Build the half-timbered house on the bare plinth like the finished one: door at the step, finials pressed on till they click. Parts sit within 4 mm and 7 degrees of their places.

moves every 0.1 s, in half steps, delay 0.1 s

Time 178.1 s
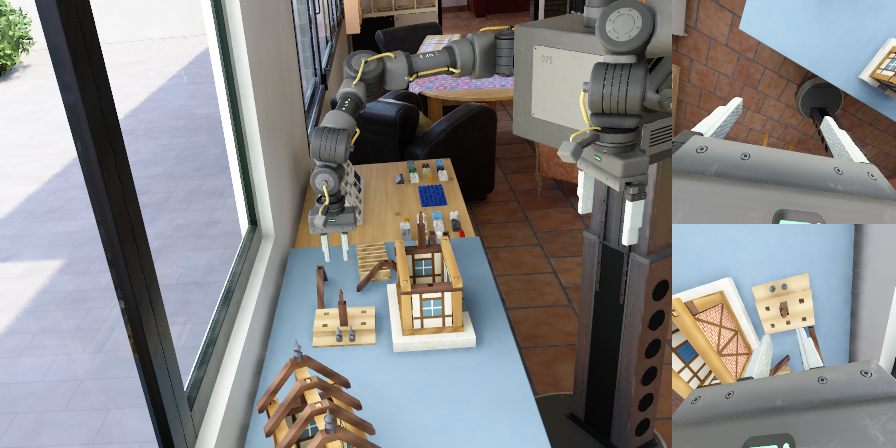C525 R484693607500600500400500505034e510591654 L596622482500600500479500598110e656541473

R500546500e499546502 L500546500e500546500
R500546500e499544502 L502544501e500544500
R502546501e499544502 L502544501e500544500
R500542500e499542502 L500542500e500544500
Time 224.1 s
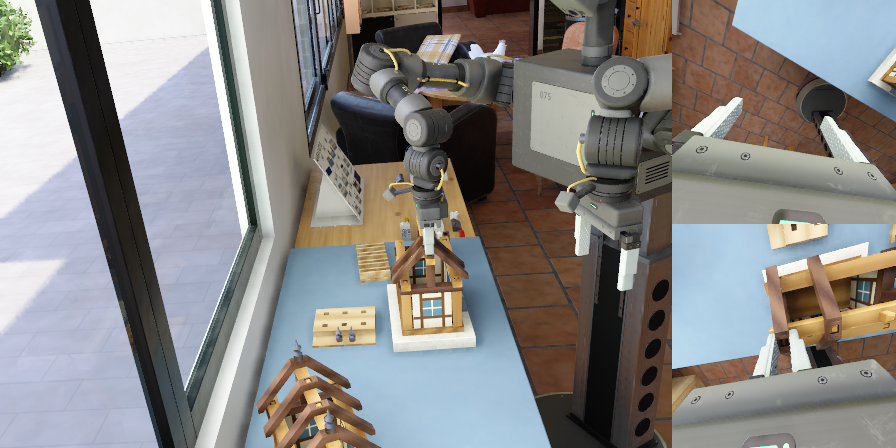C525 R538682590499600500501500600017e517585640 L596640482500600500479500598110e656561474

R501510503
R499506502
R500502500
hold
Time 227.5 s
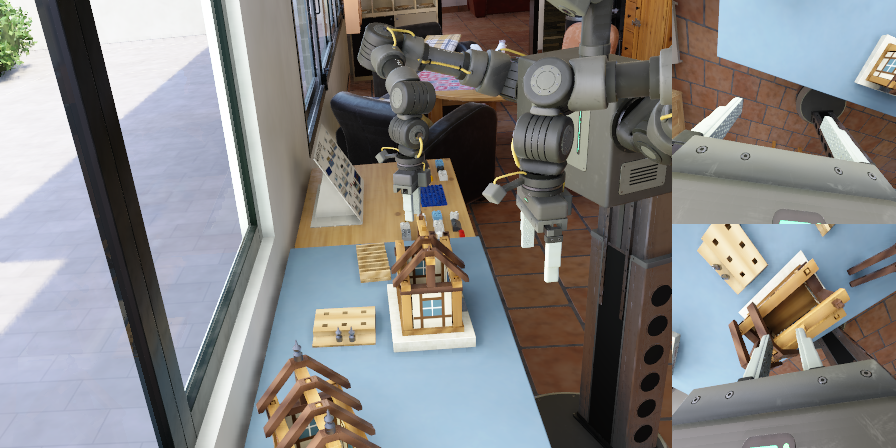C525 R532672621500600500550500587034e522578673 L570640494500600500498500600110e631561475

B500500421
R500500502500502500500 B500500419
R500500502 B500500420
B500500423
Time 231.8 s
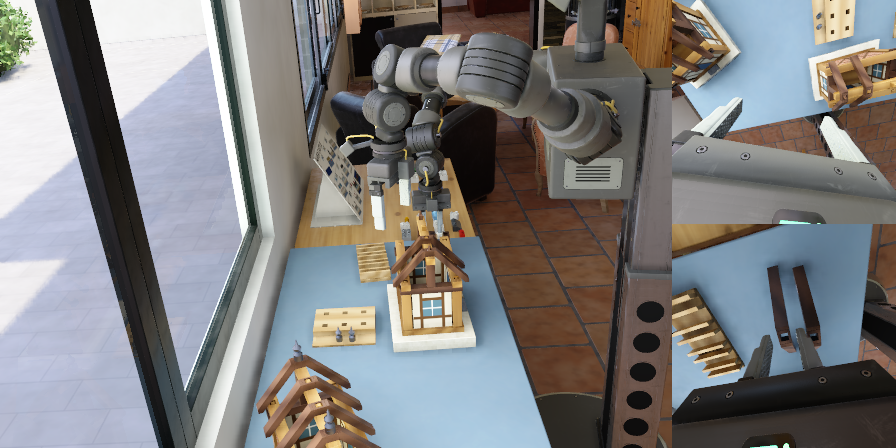C525 R553723694499600500600501496034e570619742 L517640551500600500549500587110e557561505

R500508500
hold
R500500500
hold
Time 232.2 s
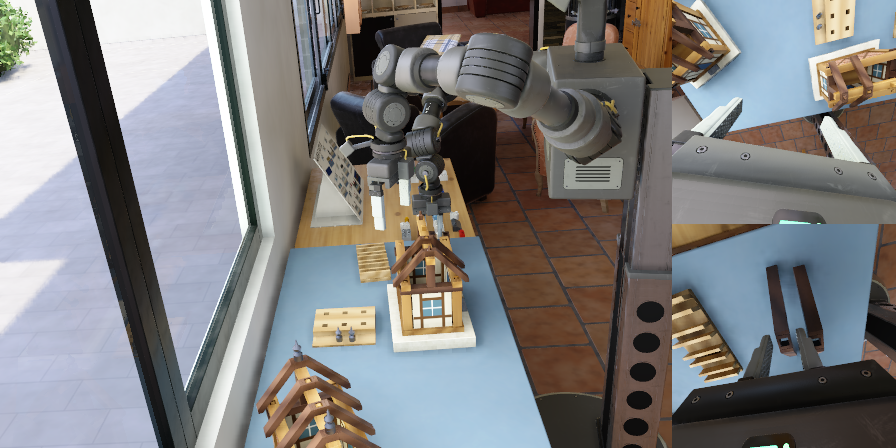C525 R553725694499600500600501496034e570621742 L517640551500600500549500587110e557561505

hold
R500500500500500500466
hold
hold
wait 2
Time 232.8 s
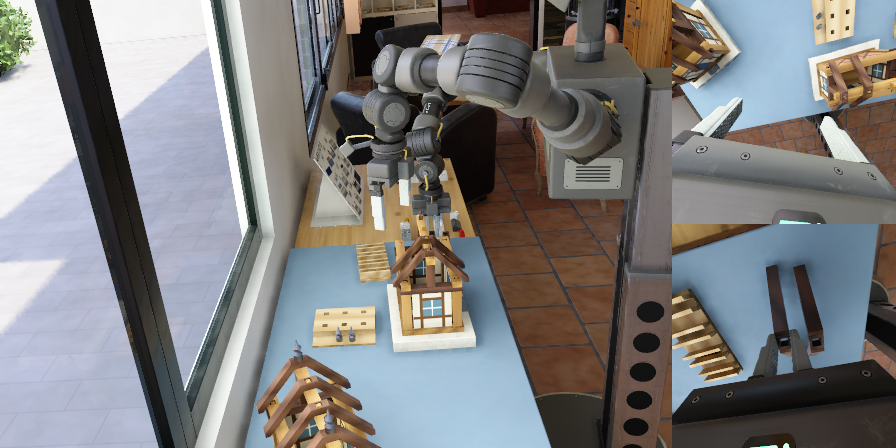C525 R553725694499600500600501496017e570621742 L517640551500600500549500587110e557561505

hold
R500492500
R500478500e496476499
R499460496500496500500
R499446492500492500500
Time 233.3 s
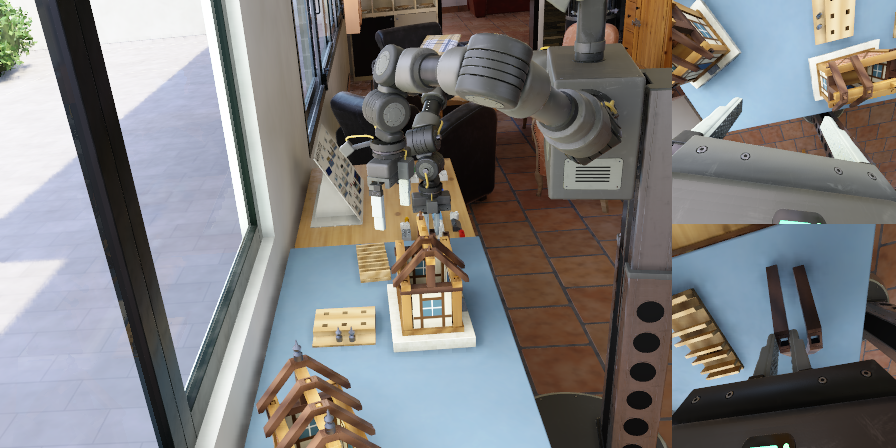C525 R553723694499600500600501496017e570619742 L517640551500600500549500587110e557561505

R497438484500486500500
R493436473500478500500
R492440463500470500500
R490442457500464500500
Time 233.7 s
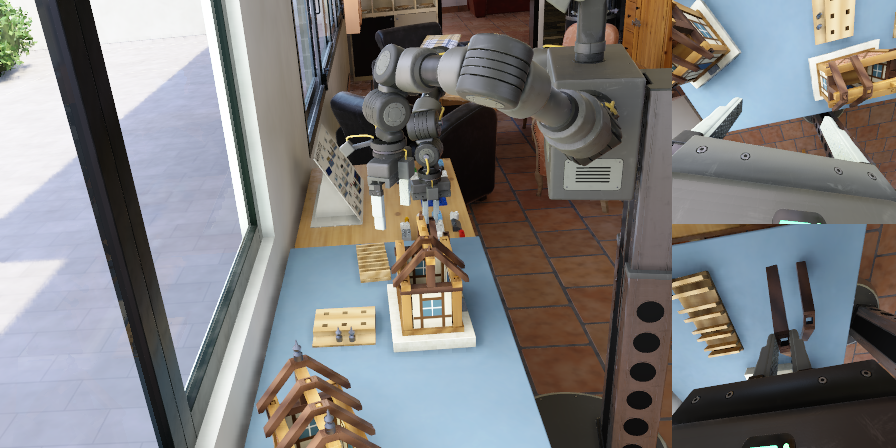C525 R552710690499600499600501508017e568610741 L517640551500600500549500587110e557561505

R489444455502462499500
R488446453502462499500
R488446453499462498500
R487446456499462498500e487448460
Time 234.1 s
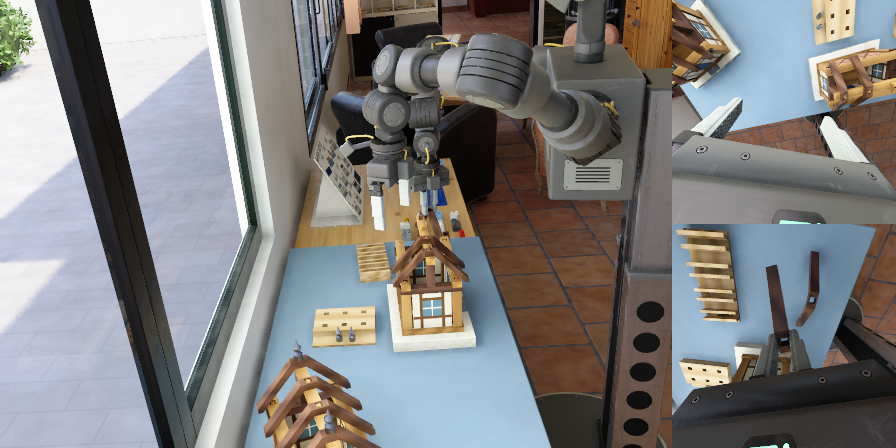C525 R549699681499600500594501534017e564601733 L517640551500600500549500587110e557561505

R488446458500462500500e489450460
R489444455500462500500e490452459
R488446453500462500500
R487446454500462500500
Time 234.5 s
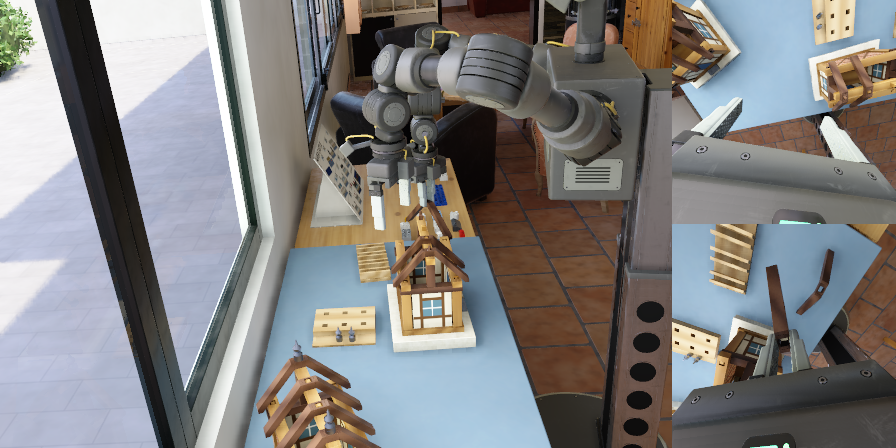C525 R547688672500600500581500558017e562591725 L517640551500600500549500587110e557561505

R489446455500462500500
R489446455500462500500
R489450455500462500500
R489458455500462500500
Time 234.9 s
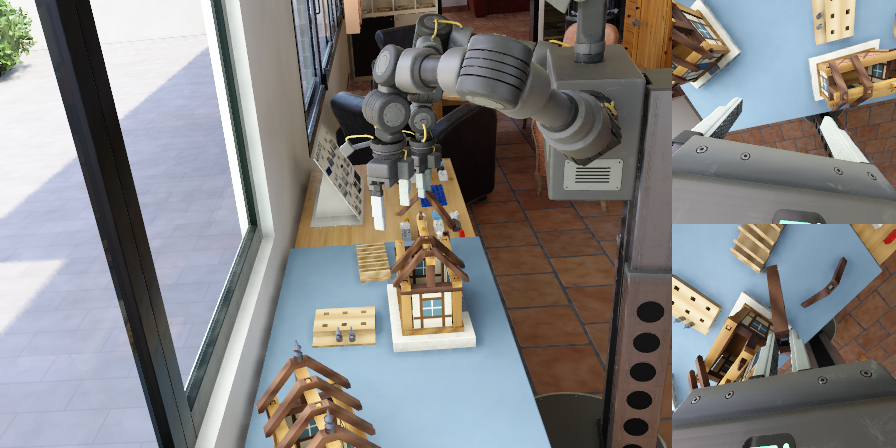C525 R545677662500600500562500578017e561582717 L517640551500600500549500587110e557561505

R489468455500462500500
R487476456498462501500
R487480456498462501500
R489482455500462500500e499480452
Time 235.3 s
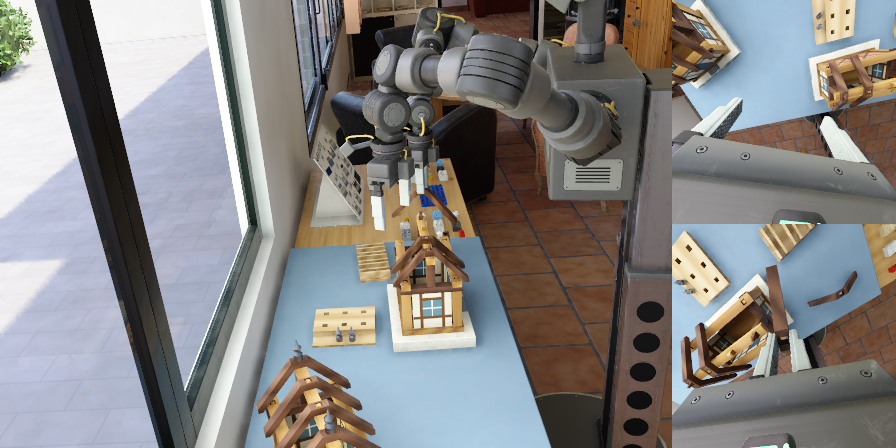C525 R542670653500600500539500592017e560577708 L517640551500600500549500587110e557561505

R489486455500462500500e500478449
R490490457500464500500e499486454
R492502463500468500500
R492520469500474500500
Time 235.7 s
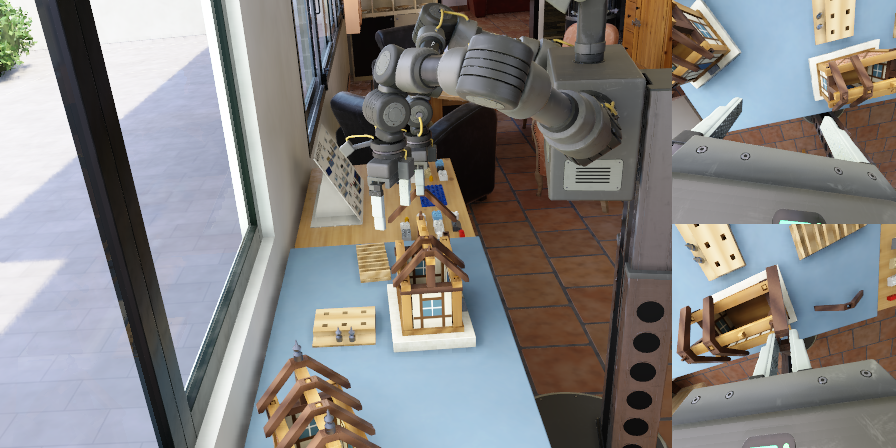C525 R540668644500600500514500599017e560573698 L517640551500600500549500587110e557561505

R495534479500482500500
R496538489498490501500
R499530496
R500516500
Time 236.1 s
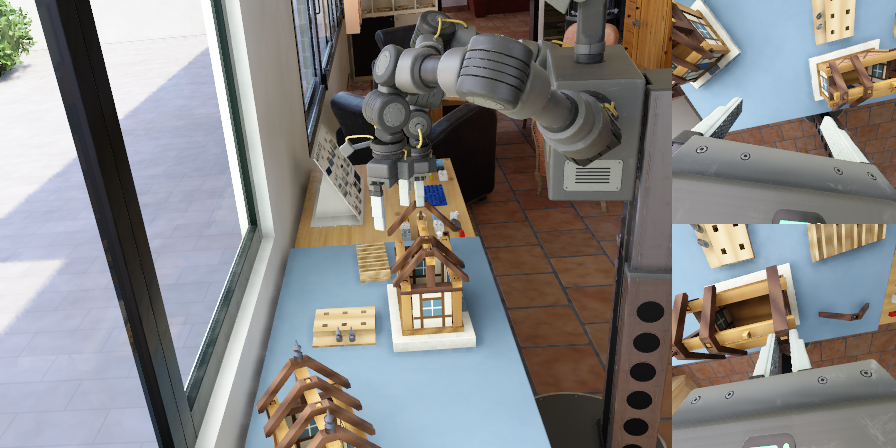C525 R539674640500600500502500600017e558577693 L517640551500600500549500587110e557561505

R500506500
hold
hold
hold
R503502501
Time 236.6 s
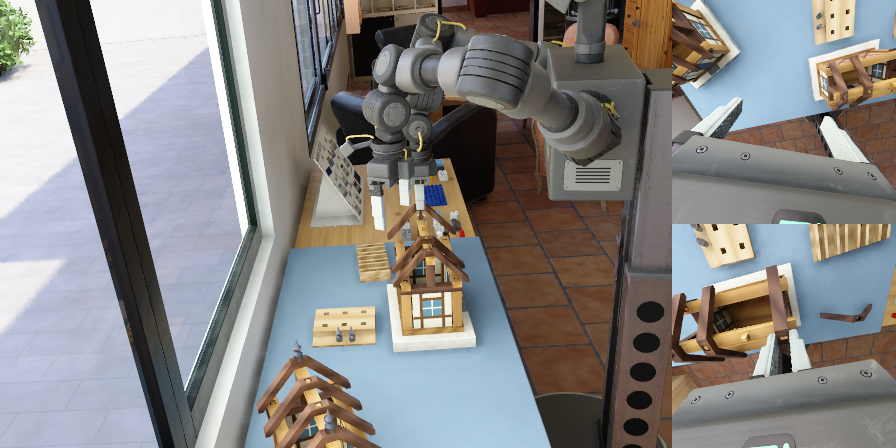C525 R539676640500600500502500600017e558579693 L517640551500600500549500587110e557561505

R503504501
R503508501
R500508500
R500512500
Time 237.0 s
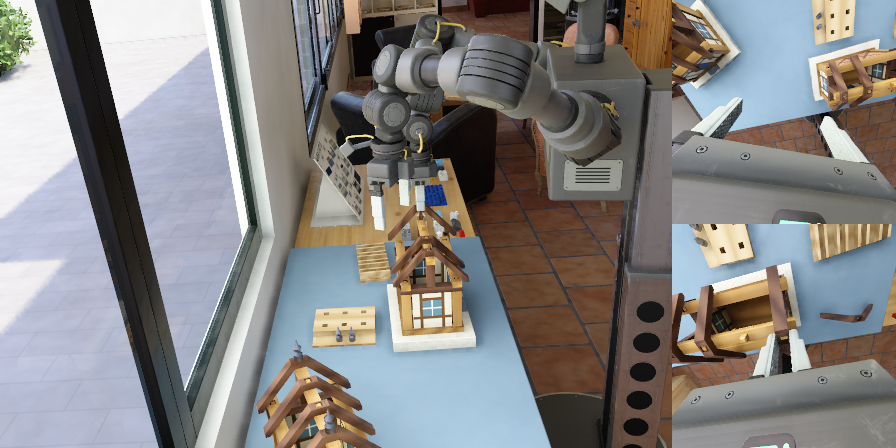C525 R539677640500600500502500600017e557580693 L517640551500600500549500587110e557561505

R500514500
R503514501
R501512502
R500510500
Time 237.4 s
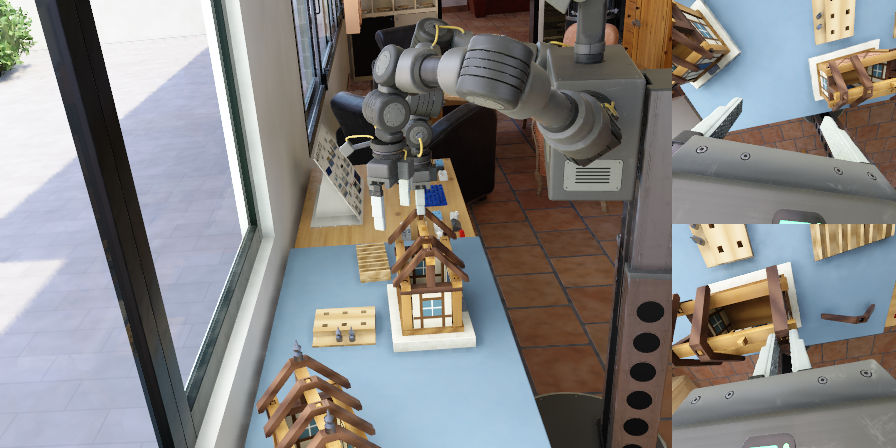C525 R540680640500600500502500600017e557582693 L517640551500600500549500587110e557561505

R500510500
R502512499
R502514499
R500510500
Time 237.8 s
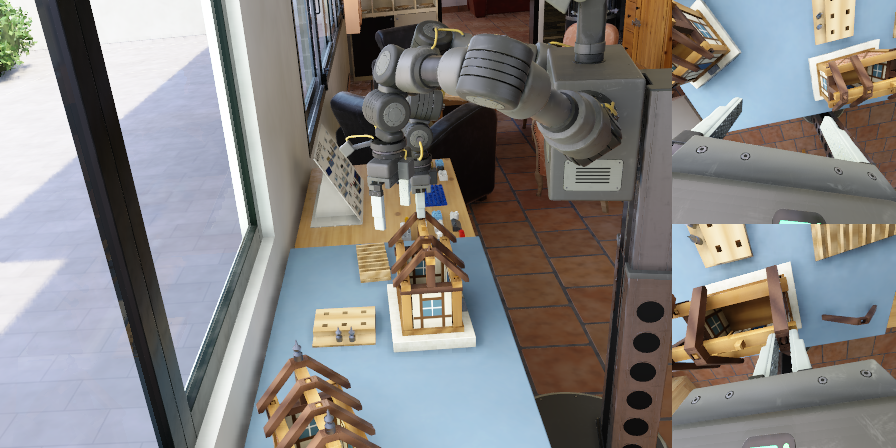C525 R540682640500600500502500600017e556583692 L517640551500600500549500587110e557561505

hold
R501504502
hold
hold
R500504500502498499517
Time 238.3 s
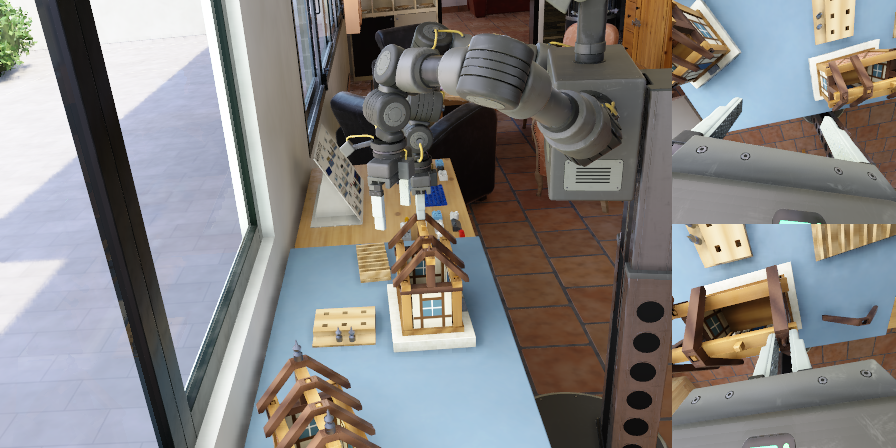C525 R539683640500600500502500600017e556584692 L517640551500600500549500587110e557561505

hold
R503504501500500500500
hold
hold
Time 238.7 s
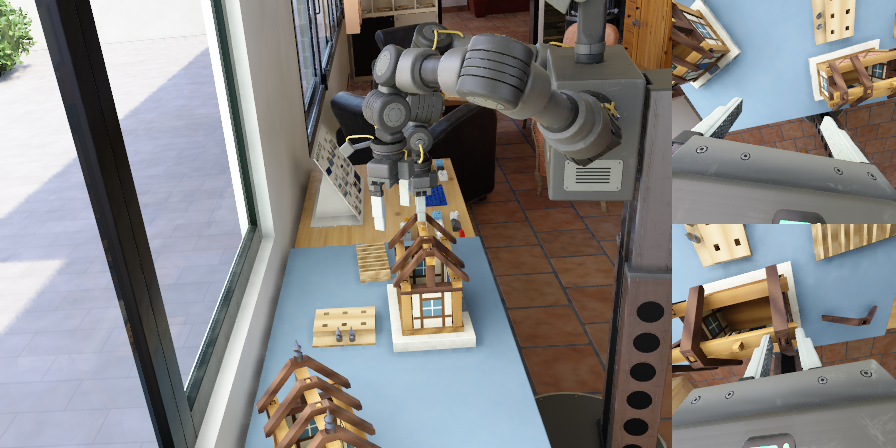C525 R540684640500600500502500600034e556585692 L517640551500600500549500587110e557561505

R500498500
R500484500
R500462500
R502442506500494500500
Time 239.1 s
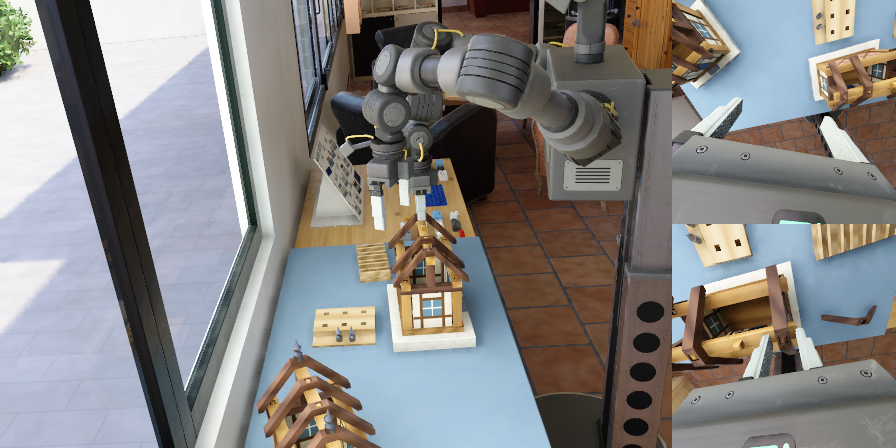C525 R539682640500600500502500600034e556584692 L517640551500600500549500587110e557561505

R507434515500488500500
R513446525500478500500
R518470536500470500500e517464532
R521494544499464498500
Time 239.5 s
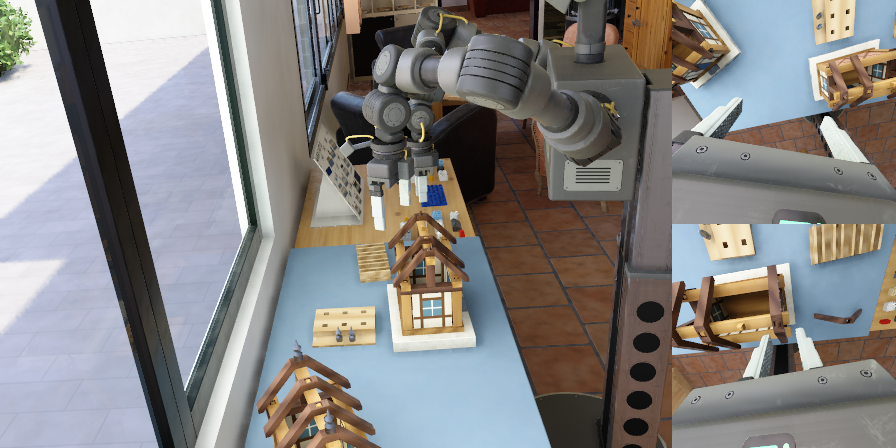C525 R541670643500600500491500600034e559575696 L517640551500600500549500587110e557561505

R522512545499460498500
R520526548500460500500
R520538548500460500500
R522542547500460500500
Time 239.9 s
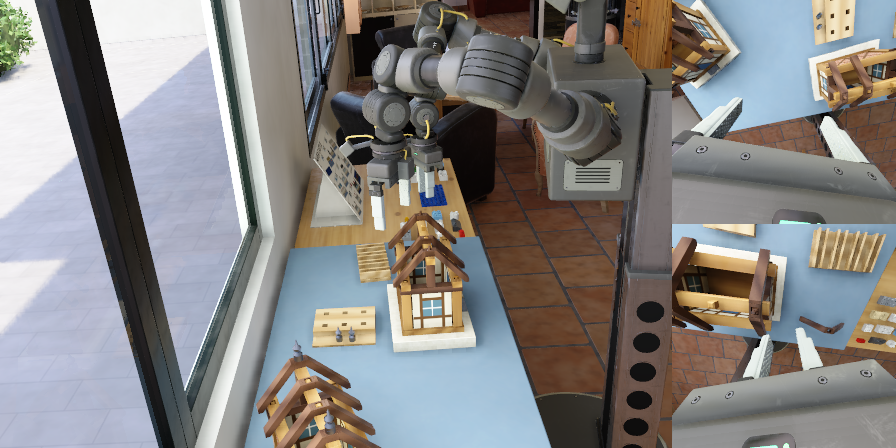C525 R545673653500600500464500593034e561573704 L517640551500600500549500587110e557561505

R524546547500460500500
R522546547500460500500
R522548547500460500500
R522546547500460500500e502522531
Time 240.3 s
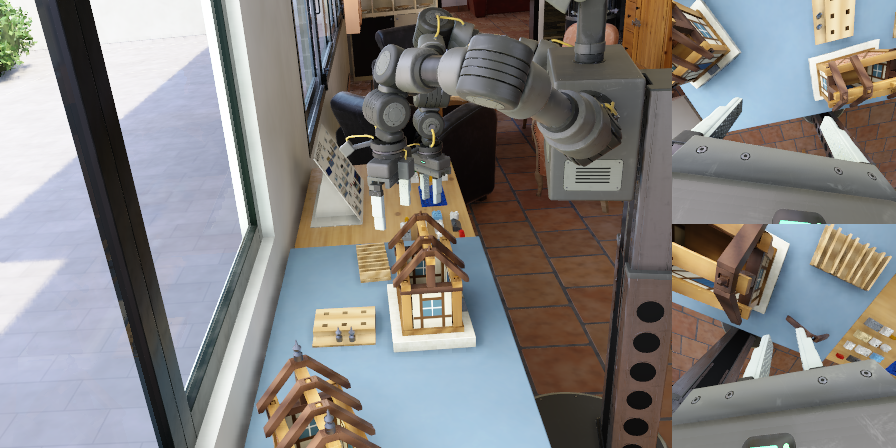C525 R550683663500600500439500579034e561578712 L517640551500600500549500587110e557561505

R522546545500460500500
R522546547500460500500
R524548547500460500500
R522546547500460500500
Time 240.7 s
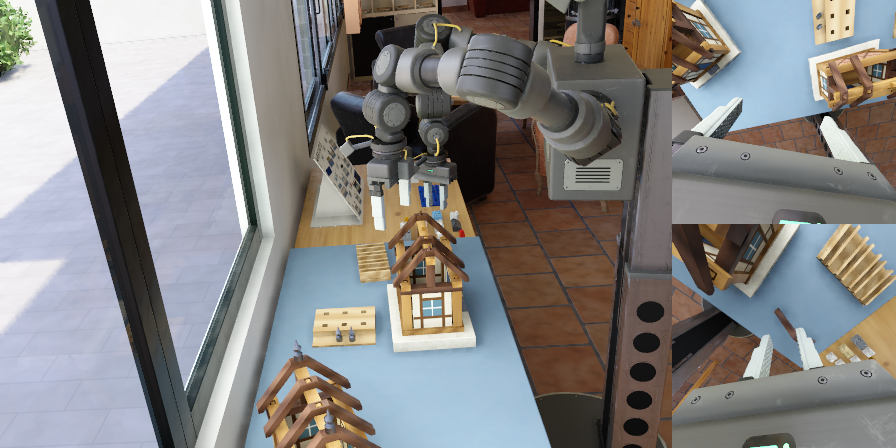C525 R554692672500600500419500558034e561584719 L517640551500600500549500587110e557561505

R522546547500460500500e508548544
R522550545500460500500e511560551
R522558547500460500500e515576558
R520566546500460500500e519580555
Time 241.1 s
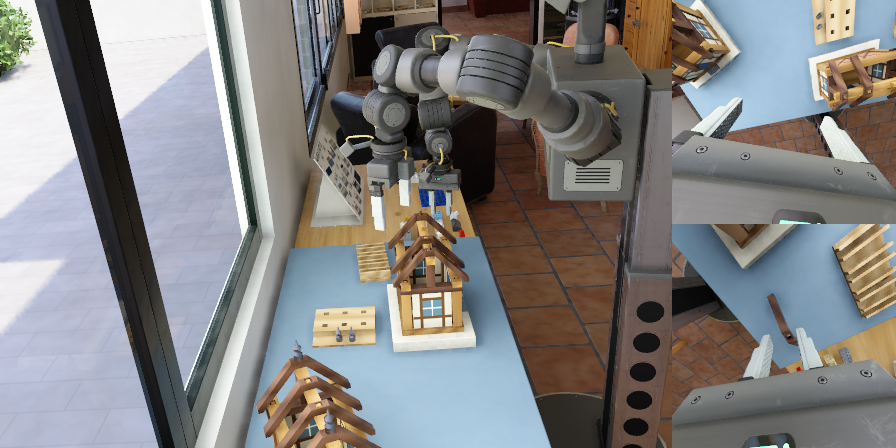C525 R559702682500600500406500533034e563593728 L517640551500600500549500587110e557561505

R518570542500464500500e518576547
R516562535501470502500e520570540
R513546525501478502500e519556532
R510532516500486500500
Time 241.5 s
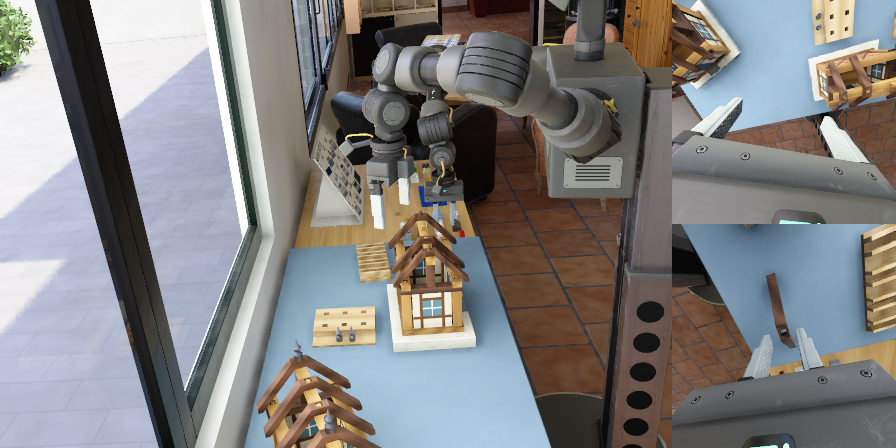C525 R562716690500600500400500510034e567608738 L517640551500600500549500587110e557560505

hold
R501502502
hold
hold
R500500500
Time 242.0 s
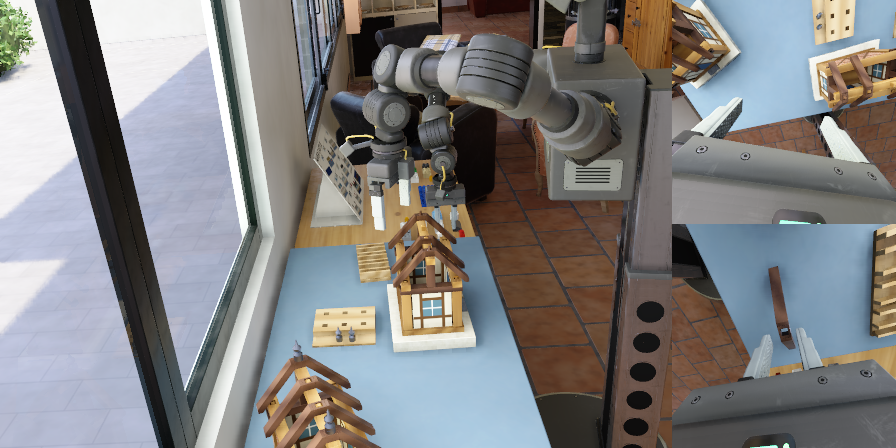C525 R563718691500600500400500506034e568613741 L517640551500600500549500587110e557561505

hold
R500502500
R500508500
R500516500
R500526500
R500530500
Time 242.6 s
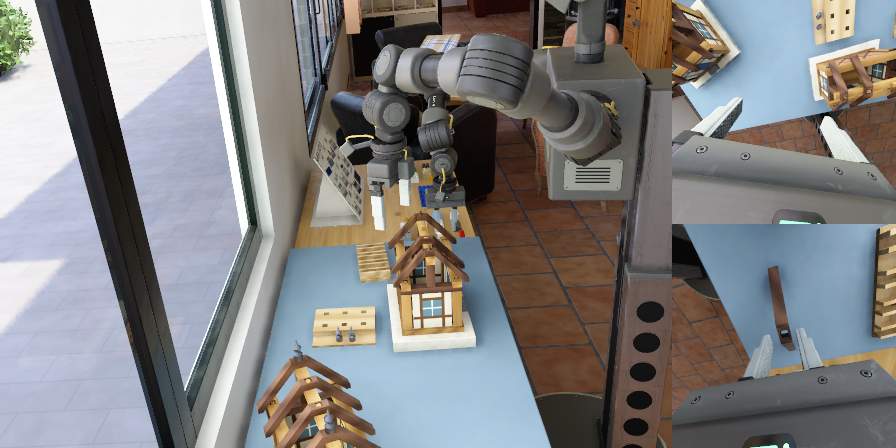C525 R563720691500600500400500506034e568614741 L517640551500600500549500587110e557561505

R500526500
R500518500
R500510500
hold
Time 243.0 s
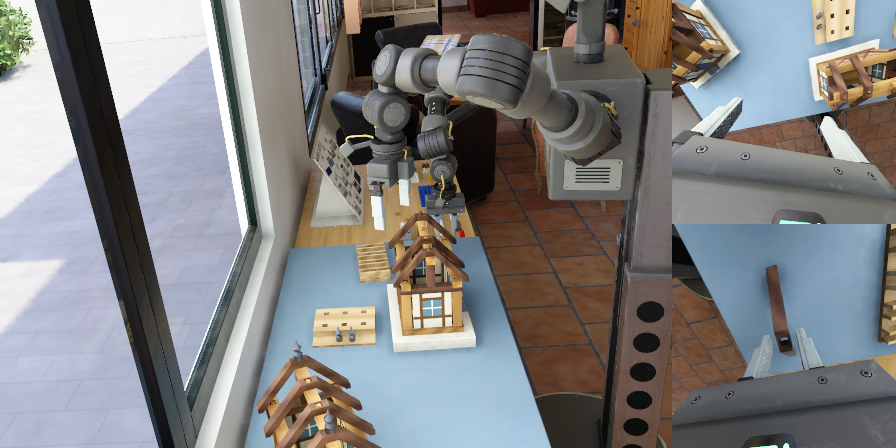C525 R563725691500600500400500505034e568619740 L517640551500600500549500587110e557561505

R500500500
hold
hold
R500500500500500500466
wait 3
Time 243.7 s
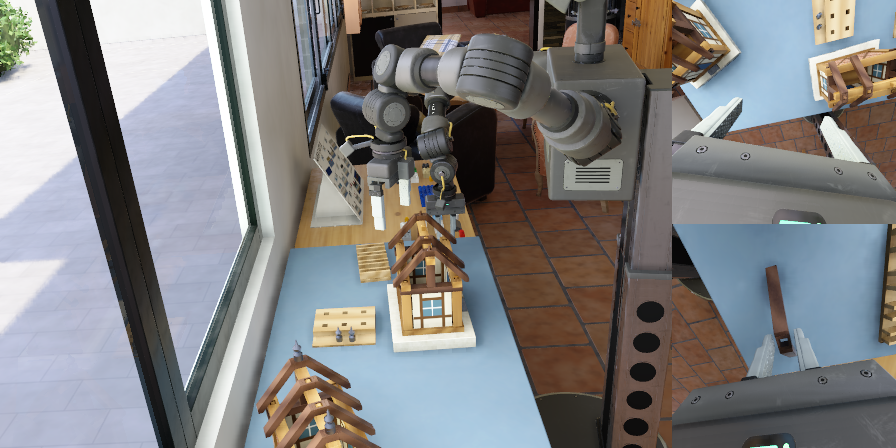C525 R563726691500600500400500505021e568619740 L517640551500600500549500587110e557561505

hold
hold
R500490500
R500476500
R497458497501502502500
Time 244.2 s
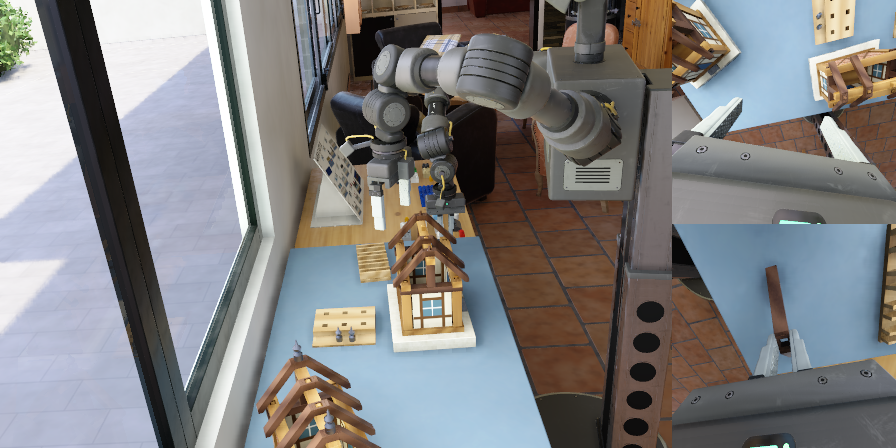C525 R563724691500600500400500506017e568619740 L517640551500600500549500587110e557561505

R494442494500504500500
R486426484500512500500
R474412473500520500500e486424477
R466402461500528500500
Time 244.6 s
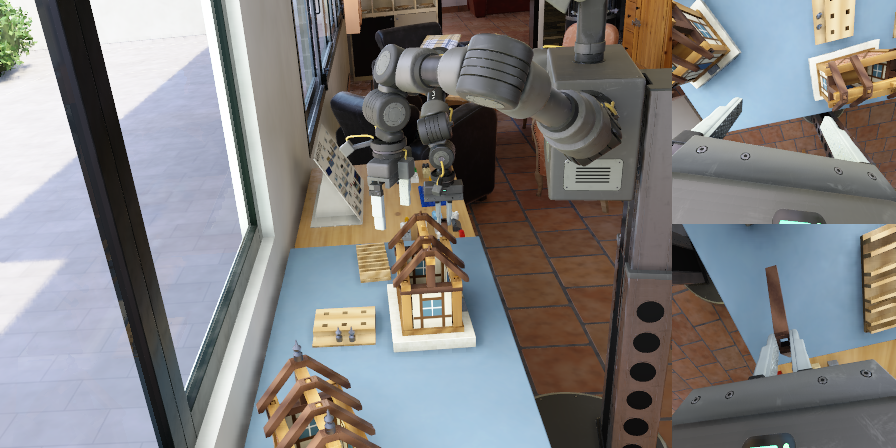C525 R561712689499600500401499511017e568610740 L517640551500600500549500587110e557561505

R461398454500534500500
R463398451500536500500
R464400451500536500500
R467400452499534498500
